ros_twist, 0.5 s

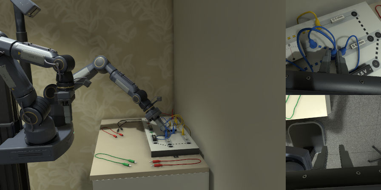R 247 -391 1066, 0 0 -100, 0 -100 0, 25. L 691 -24 880, 56 -32 -77, -49 -87 0, 11. Base. Camera 463 -1474 1371, 8 98 -20, 100 -9 -3

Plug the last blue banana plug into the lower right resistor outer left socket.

right_twist: {linear: {x: 0.000, y: 0.000, z: 0.000}, angular: {x: 0.00, y: 0.00, z: 0.00}}
right_gripper: {position: 0.025}
left_twist: {linear: {x: 0.000, y: 0.001, z: -0.025}, angular: {x: 0.00, y: 0.00, z: 0.00}}
left_gripper: {position: 0.000}
cmd_vel: {linear: {x: 0.000, y: 0.000}, angular: {z: 0.000}}
